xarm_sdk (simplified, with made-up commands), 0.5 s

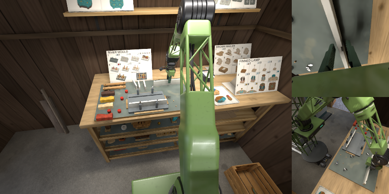R 901 -168 892, 0 0 -100, 100 0 0, 32. Base. Camera 23 182 1534, 73 -11 -67, -15 -99 0
arm.set_servo_cartesian([900.9, -167.6, 892.4, -180.0, 0.0, 89.8])
arm.set_gripper_position(259)
base.move(0.0, 0.0, 0.0)

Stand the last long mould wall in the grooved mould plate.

arm.set_servo_cartesian([901.3, -167.4, 883.5, -180.0, 0.1, 89.7])
arm.set_gripper_position(0)
